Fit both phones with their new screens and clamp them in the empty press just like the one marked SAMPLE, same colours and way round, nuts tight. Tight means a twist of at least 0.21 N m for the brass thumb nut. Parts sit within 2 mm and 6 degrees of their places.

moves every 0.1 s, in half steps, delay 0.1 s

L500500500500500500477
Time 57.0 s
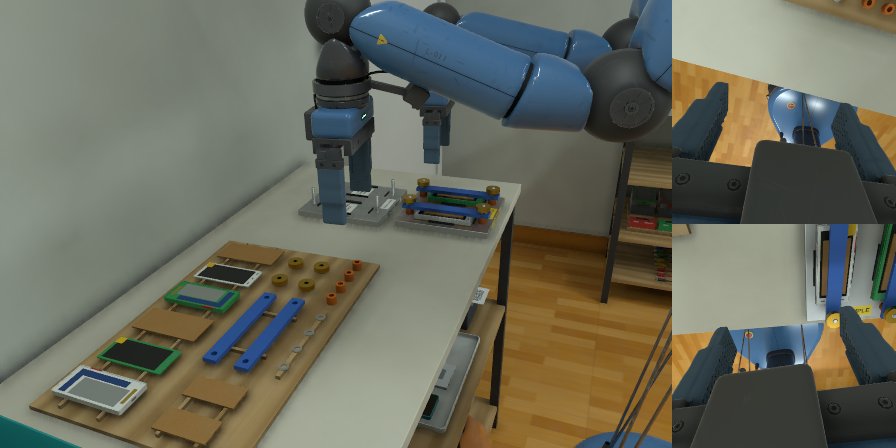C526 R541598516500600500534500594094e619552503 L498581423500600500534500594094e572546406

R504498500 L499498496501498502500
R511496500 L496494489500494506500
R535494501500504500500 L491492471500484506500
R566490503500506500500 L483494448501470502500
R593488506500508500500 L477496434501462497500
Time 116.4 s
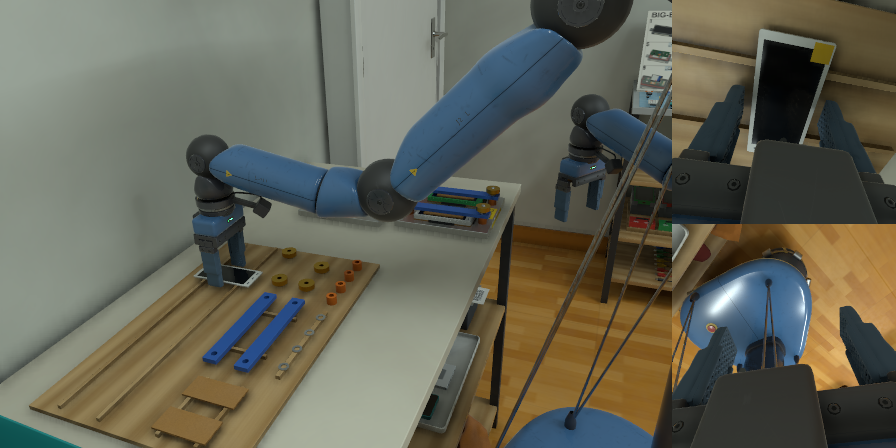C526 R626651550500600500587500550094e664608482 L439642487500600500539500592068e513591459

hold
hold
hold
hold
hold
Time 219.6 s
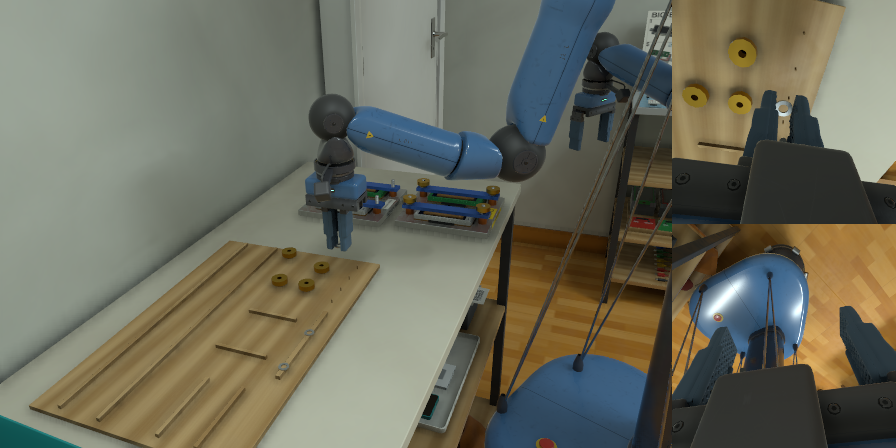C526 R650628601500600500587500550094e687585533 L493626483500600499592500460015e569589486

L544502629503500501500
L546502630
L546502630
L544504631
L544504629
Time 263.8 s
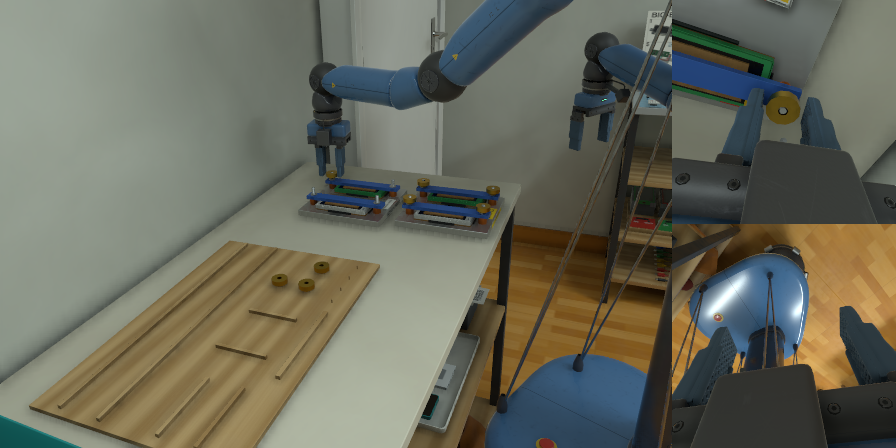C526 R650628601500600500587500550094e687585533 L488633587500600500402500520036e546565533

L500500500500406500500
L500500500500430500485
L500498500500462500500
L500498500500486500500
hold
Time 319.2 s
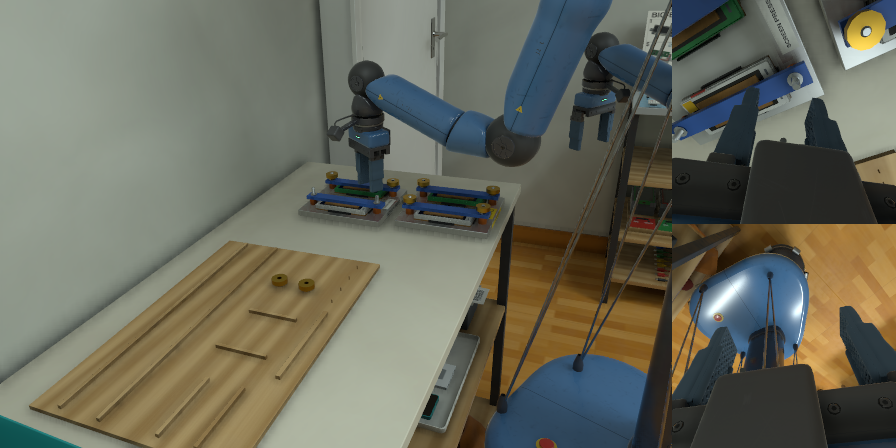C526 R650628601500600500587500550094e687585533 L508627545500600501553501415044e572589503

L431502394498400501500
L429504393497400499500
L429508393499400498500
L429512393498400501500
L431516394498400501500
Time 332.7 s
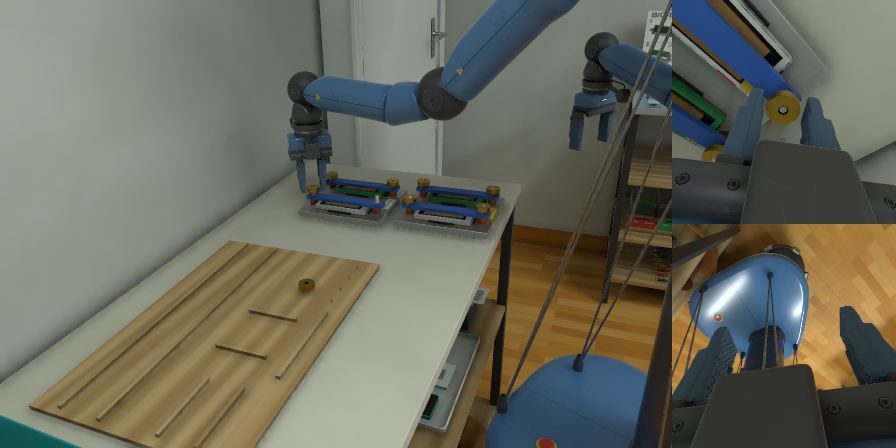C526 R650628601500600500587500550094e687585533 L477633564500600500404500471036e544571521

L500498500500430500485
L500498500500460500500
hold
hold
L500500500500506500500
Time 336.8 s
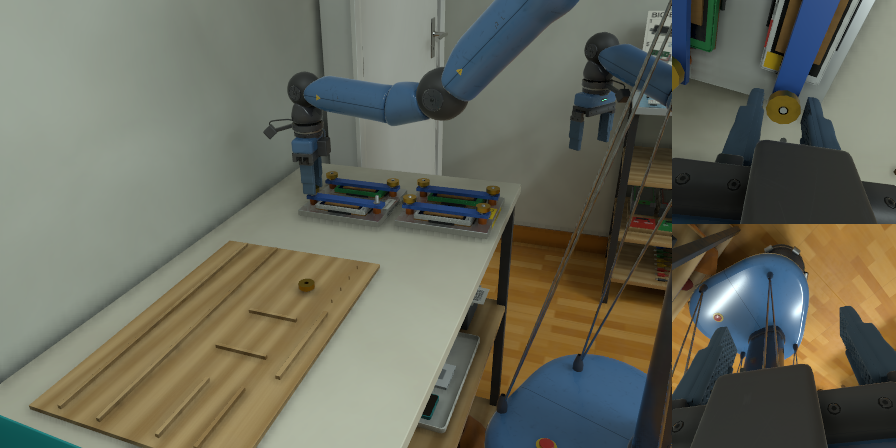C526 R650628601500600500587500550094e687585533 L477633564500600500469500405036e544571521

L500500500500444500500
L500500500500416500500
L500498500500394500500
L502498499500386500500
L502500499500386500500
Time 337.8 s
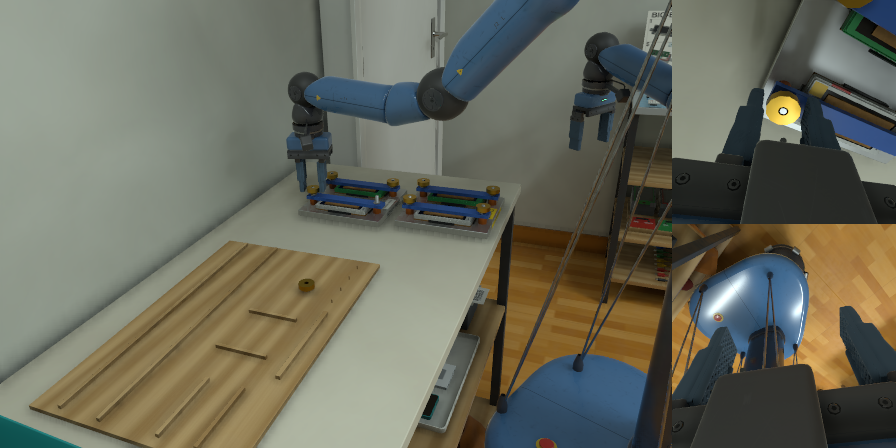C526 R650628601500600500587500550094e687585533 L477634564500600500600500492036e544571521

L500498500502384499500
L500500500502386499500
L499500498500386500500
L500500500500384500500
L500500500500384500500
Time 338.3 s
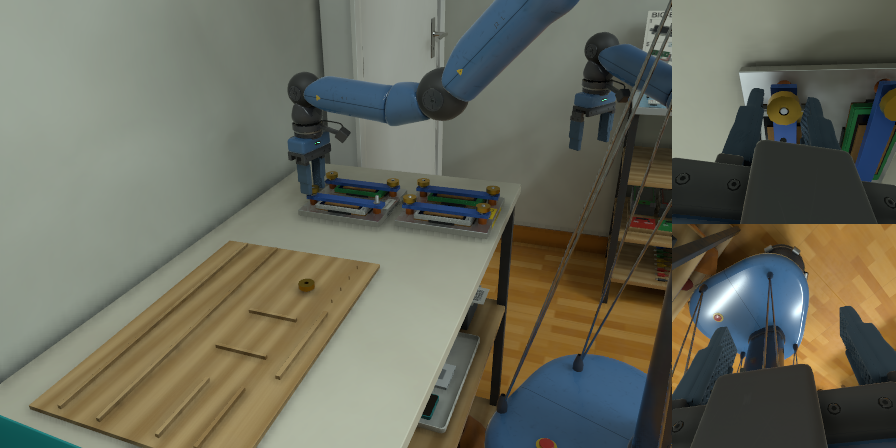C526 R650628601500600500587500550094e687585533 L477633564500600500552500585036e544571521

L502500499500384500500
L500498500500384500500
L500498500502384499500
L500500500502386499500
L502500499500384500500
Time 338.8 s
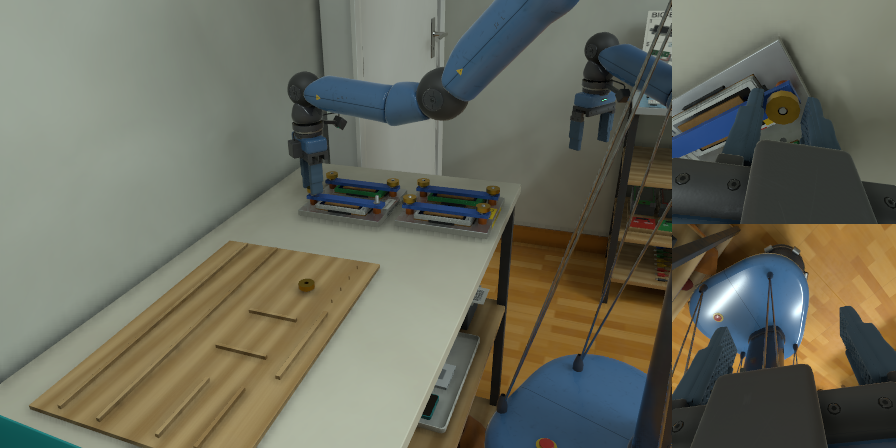C526 R650628601500600500587500550094e687585533 L477633564500600500448500585036e544571521

L500500500500384500500
L500500500500386500500
L500498500500384500500
L500498500500384500500
L500500500500388500500
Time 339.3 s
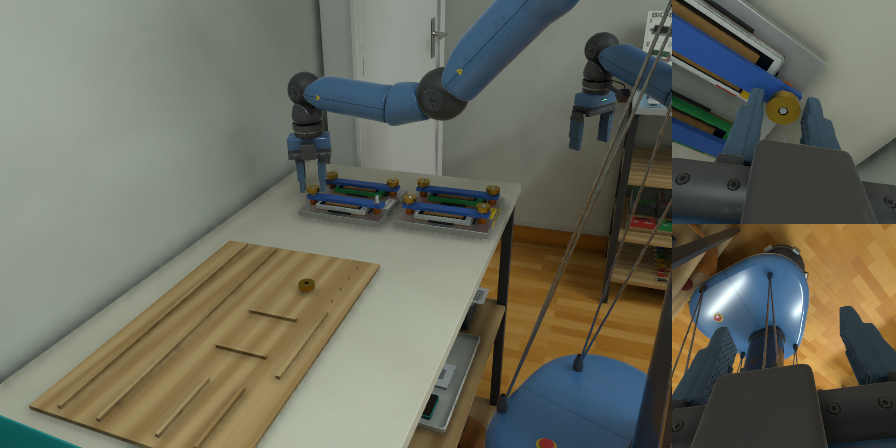C526 R650628601500600500587500550094e687585533 L477633564500600500400500492036e544571521

L500500500500406500500
L500498500501430502485
L500498500501462502500
L502500499500486500500
hold
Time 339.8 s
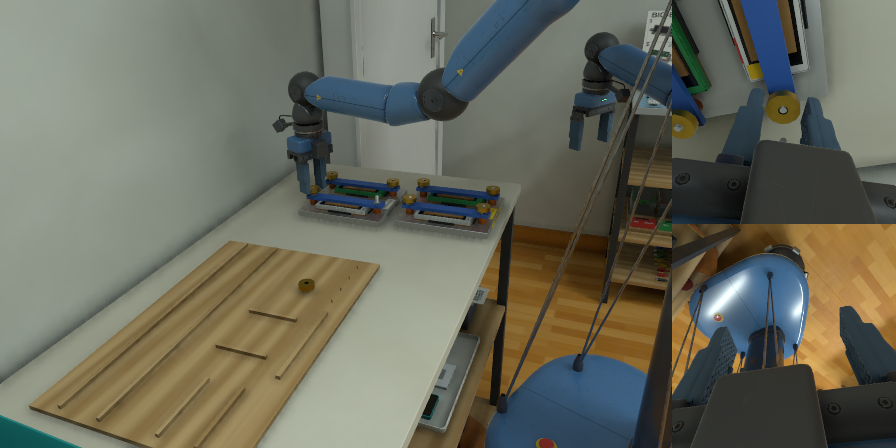C526 R650628601500600500587500550094e687585533 L477633564500600500426500433036e544571521

L500500500500506500500
L500500500500528500500
L500500500500556500500
L500500500500584500500
L500500500500604500490
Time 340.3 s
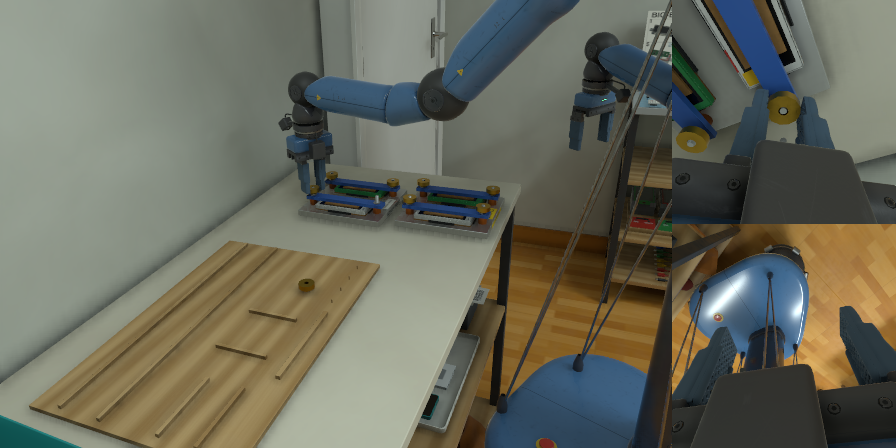C526 R650628601500600500587500550094e687585533 L477633564500600500409500458029e544571521

L500500500500614500500
L500500500500616500500
L500500500500616500500
L500500500498616501500
L500500500498616501500
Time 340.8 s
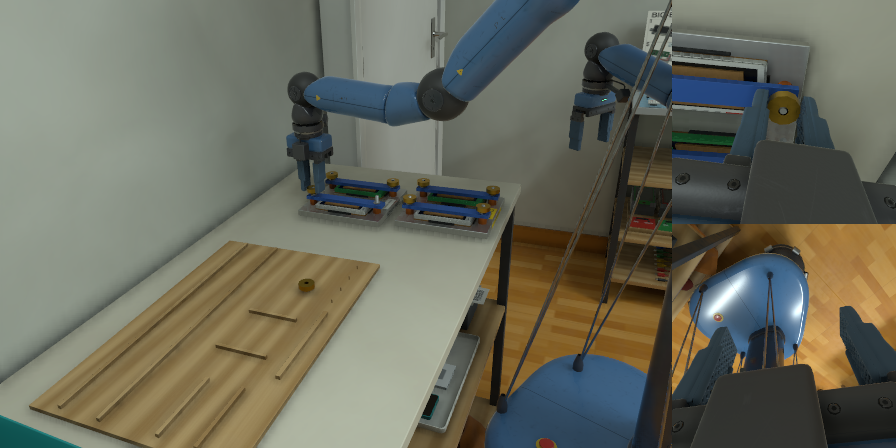C526 R650628601500600500587500550094e687585533 L477633564500600500420500560028e544571520

L500500500500616500500
L500500500500614500500
L500500500500614500500
L500500500500616500500
L500500500500616500500
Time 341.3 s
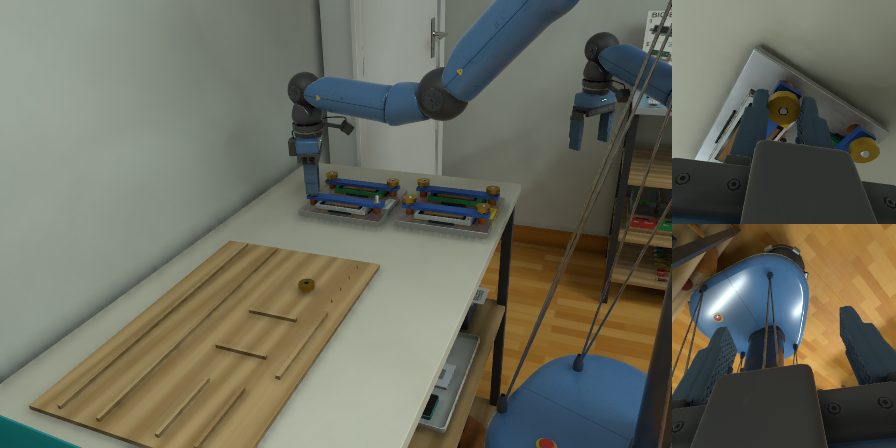C526 R650628601500600500587500550094e687585533 L477633564500600500517500599028e544571521

L500500500500616500500
L500500500498616501500
L500500500498616501500
L500500500500616500500
L500500500500616500500
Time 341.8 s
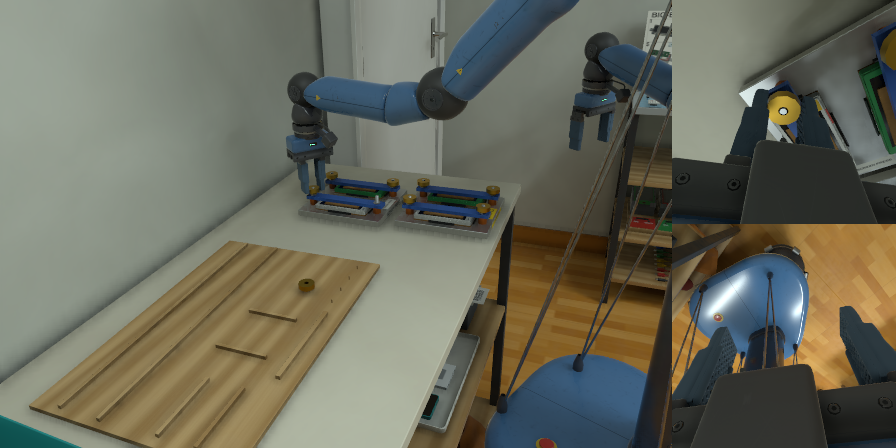C526 R650628601500600500587500550094e687585533 L477634564500600500596500530028e544570521

L500500500501616502500
L500500500501616502500
L500500500498616501500
L500500500498616501500
L500500500500616500500
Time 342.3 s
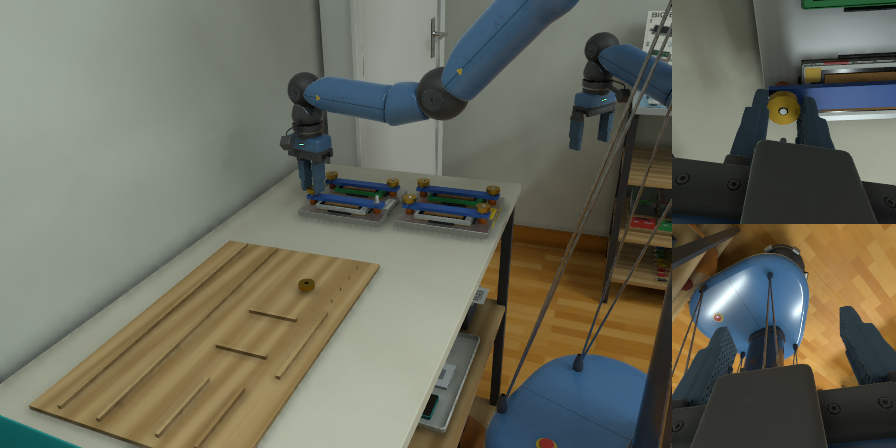C526 R650628601500600500587500550094e687585533 L477634564500600500570500428028e544571521

L500500500500616500500
L500500500500612500500
L500500500500594500500
L500500500500570500510
L500500500500538500508
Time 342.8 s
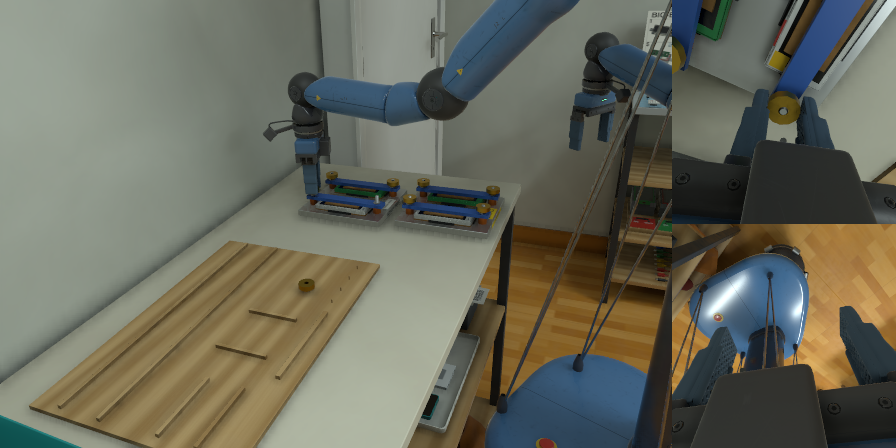C526 R650628601500600500587500550094e687585533 L477634564500600500479500402028e544571521

hold
hold
hold
hold
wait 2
L500500500500474500500
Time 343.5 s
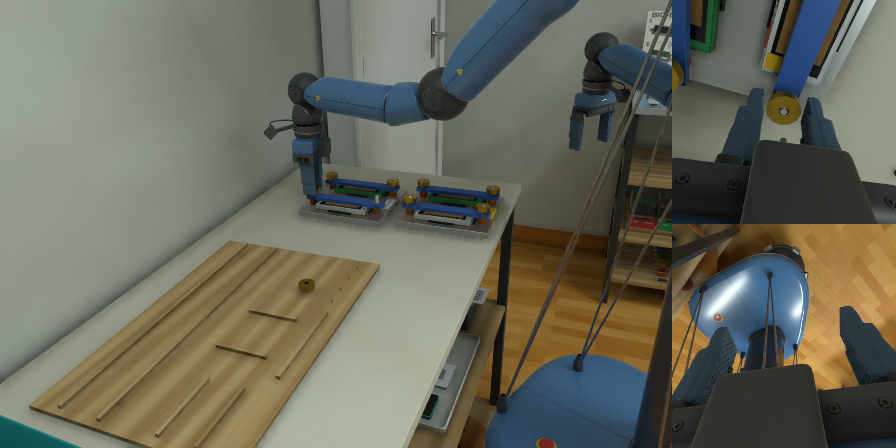C526 R650628601500600500587500550094e687585533 L477634564500600500469500405036e544571521

L500500500500444500500
L500498500500416500500
L500498500500394500500
L500500500500386500500
L500500500500384500500
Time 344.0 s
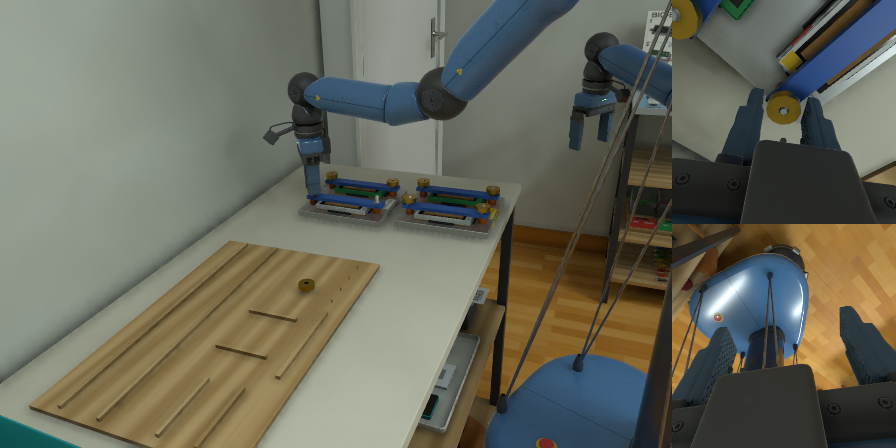C526 R650628601500600500587500550094e687585533 L477634564500600500528500404036e544571521

L500500500500384500500
L500498500500384500500
L500498500500384500500
L500500500500386500500
L499500498500386500500
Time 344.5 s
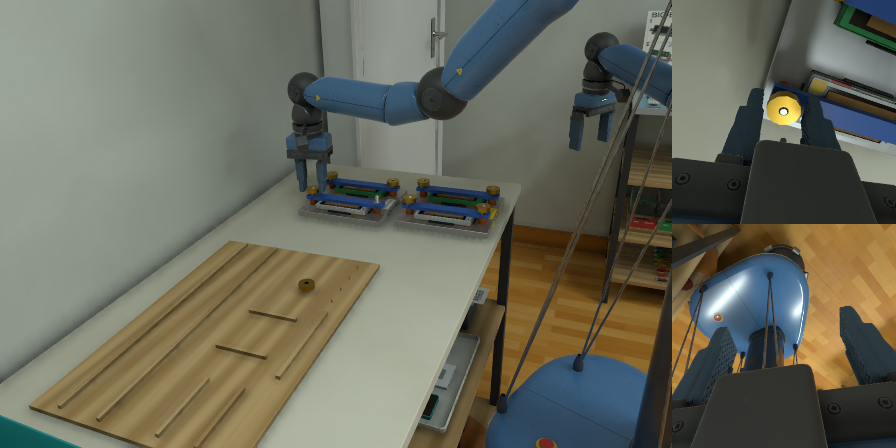C526 R650628601500600500587500550094e687585533 L477634564500600500598500482036e544570521

L499500498501384502500
L502498499501384502500
L503500501502384499500
L500500500502386499500
L499500498500384500500
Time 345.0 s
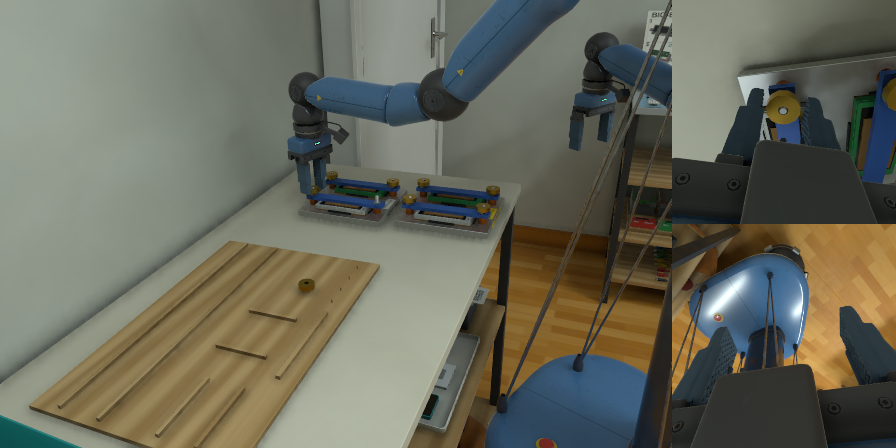C526 R650628601500600500587500550094e687585533 L477634564500600500561500579036e544571521

L500500500500384500500
L500500500502384499500
L500498500502384499500
L502498499500384500500
L500500500500386500500
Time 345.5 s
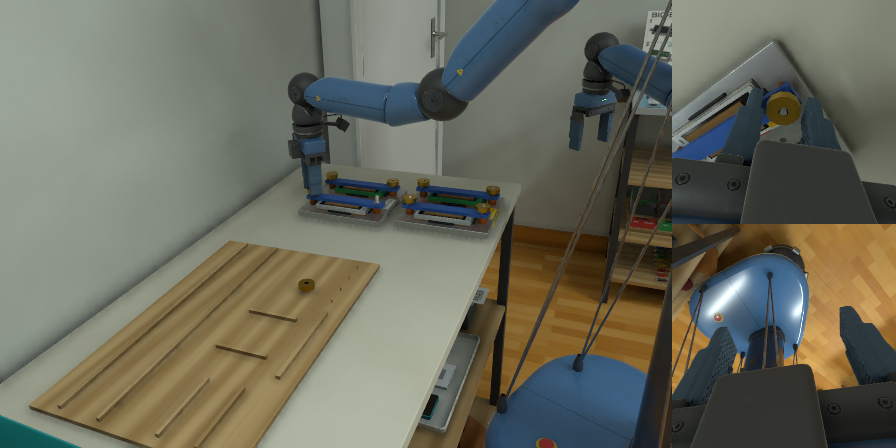C526 R650628601500600500587500550094e687585533 L477634564500600500457500590036e544571520

L500500500502386499500
L500500500502384499500
L500500500500384500500
L500500500500384500500
L500498500500388500500
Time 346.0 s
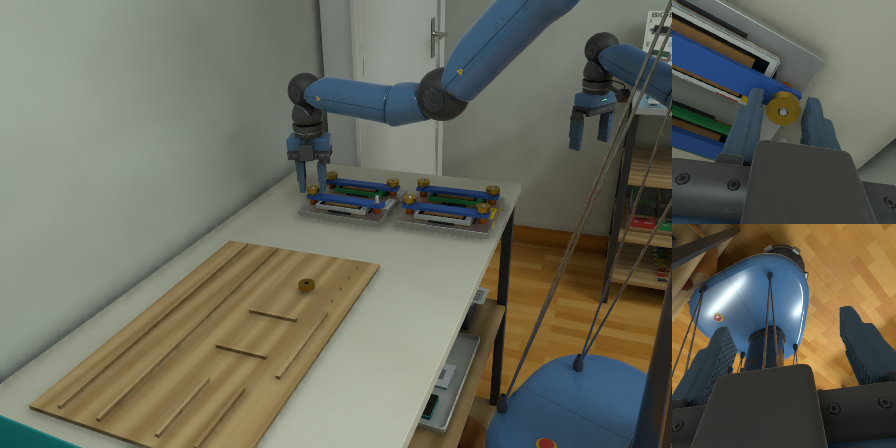C526 R650628601500600500587500550094e687585533 L477634564500600500400500503036e544571521

L502498499500406500500
L500500500500430500485
L500500500500462500500
L500498500500486500500
hold
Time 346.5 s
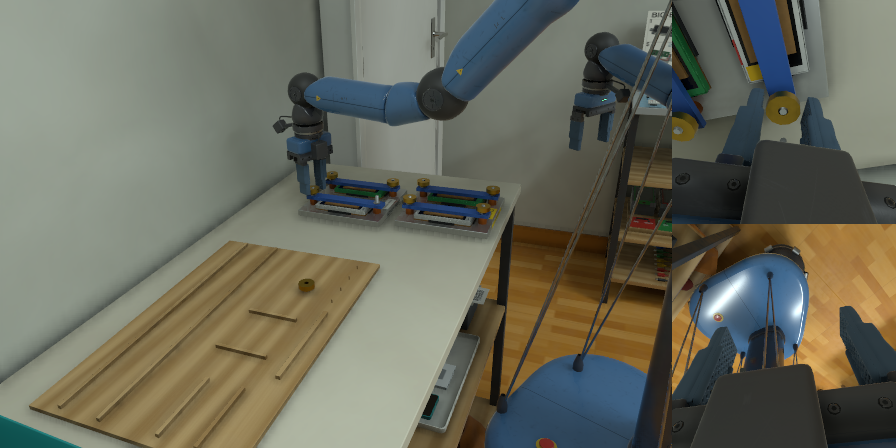C526 R650628601500600500587500550094e687585533 L477634564500600500425500434030e544571521

L500500500500506500500
L500500500500530500500
L500500500500556500490
L500500500500584500500
L500500500500604500500
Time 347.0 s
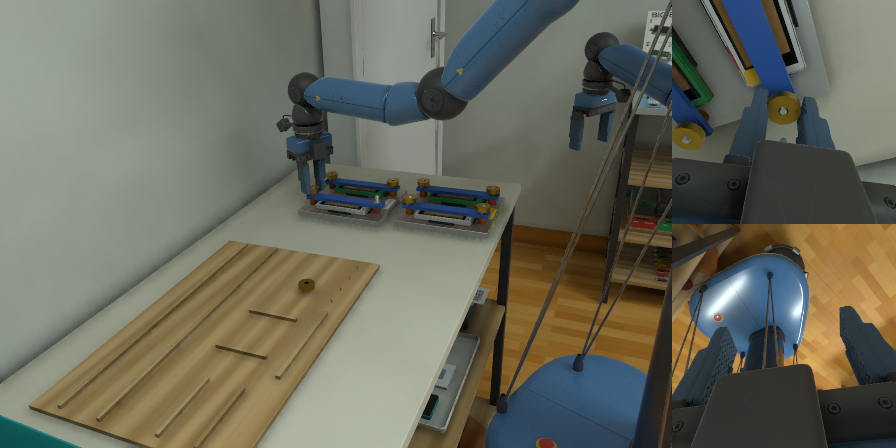C526 R650628601500600500587500550094e687585533 L477634564500600500413500451029e544571521

L500500500500614500500
L500500500500616500500
L500500500500614500500
L500500500500614500500
L500500500500616500500
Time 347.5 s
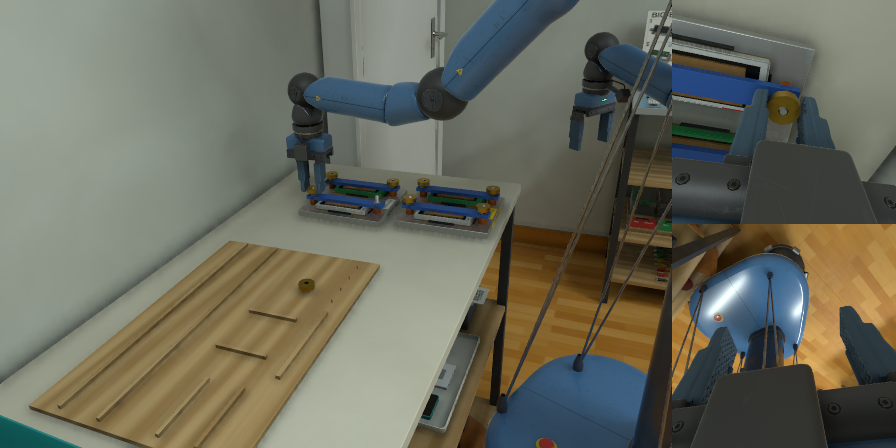C526 R650628601500600500587500550094e687585533 L477634564500600500414500551029e544571521

L500500500500616500500
L500500500500616500500
L500500500501616502500
L500500500501616502500
L500500500500616500500
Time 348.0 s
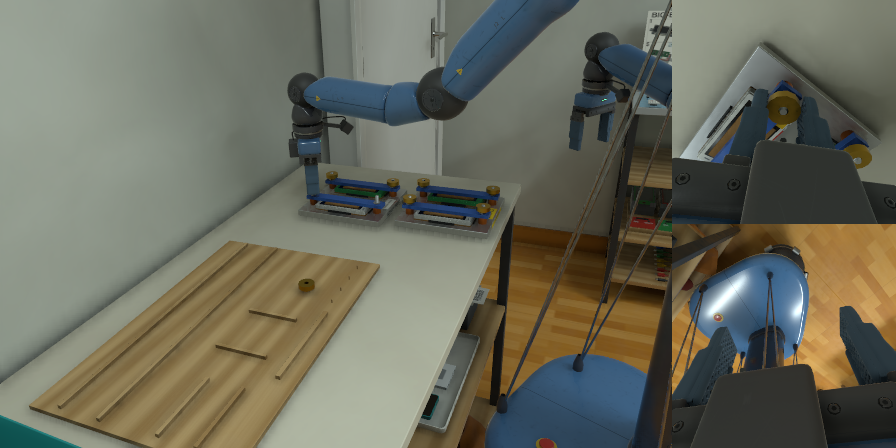C526 R650628601500600500587500550094e687585533 L477634564500600500506500600029e544571521

L500500500500616500500
L500500500500616500500
L500500500498616501500
L500500500498616501500
L500500500501616502500
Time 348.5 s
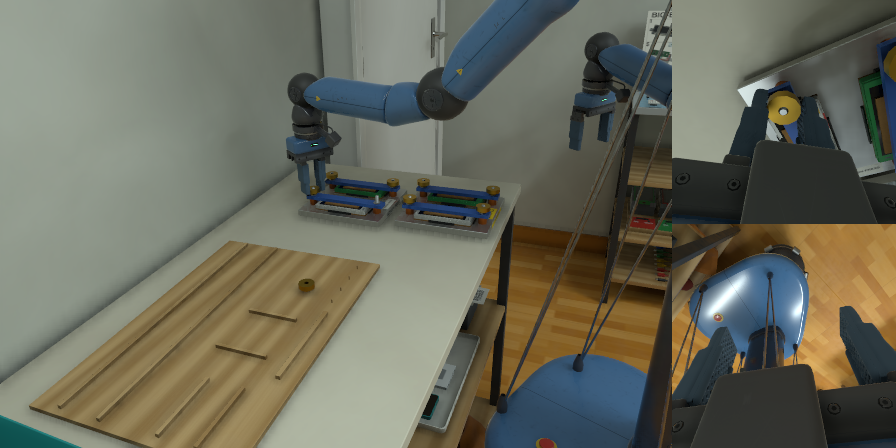C526 R650628601500600500587500550094e687585533 L477634564500600500592500540029e544571521

L500500500501616502500
L500500500499616503500
L500500500499614503500
L500500500500614500500
L500500500500616500500
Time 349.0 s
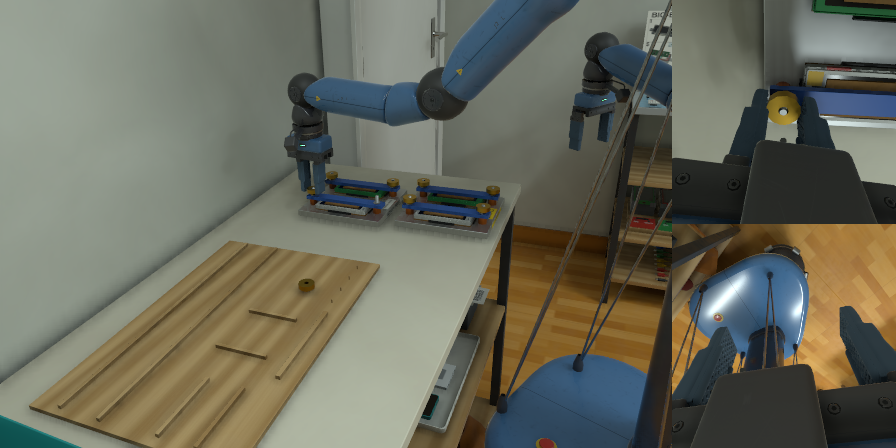C526 R650628601500600500587500550094e687585533 L477634564500600500577500437029e544571521

L500500500500616500500
L500500500500614500500
L500500500500594500500
L500500500500570500510
L500500500500538500507
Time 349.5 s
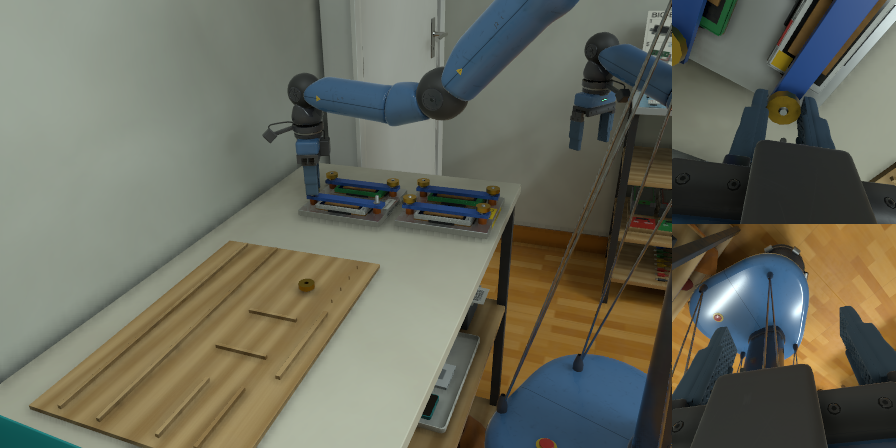C526 R650628601500600500587500550094e687585533 L477634564500600500485500401029e544570521

L500500500500512500500
hold
hold
hold
hold
hold
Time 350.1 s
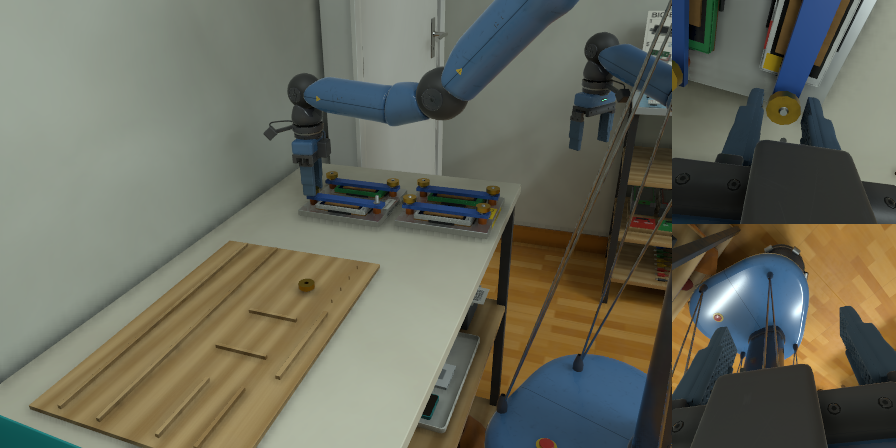C526 R650628601500600500587500550094e687585533 L477634564500600500469500405036e544570521

L500498500501474502500
L500498500500442500500
L502500499500414500500
L500500500500394500500
L500500500500386500500
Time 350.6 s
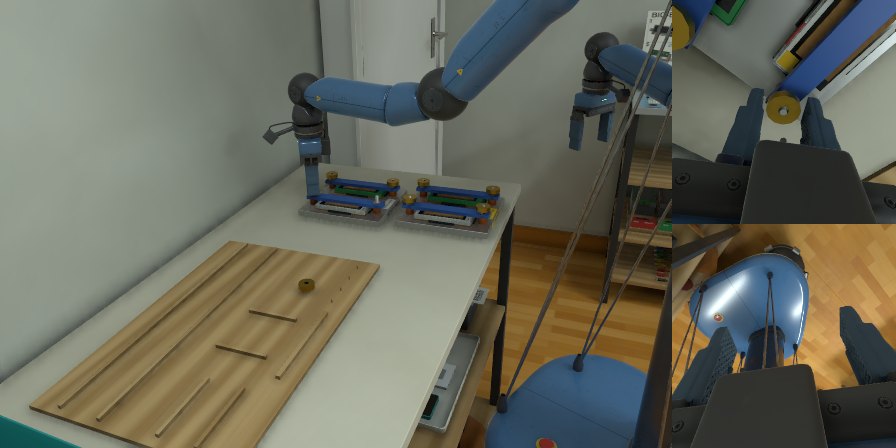C526 R650628601500600500587500550094e687585533 L477634564500600500518500402036e544571521

L500500500500384500500
L502500499500384500500
L500498500502384499500
L500498500502384499500
L499500498500384500500
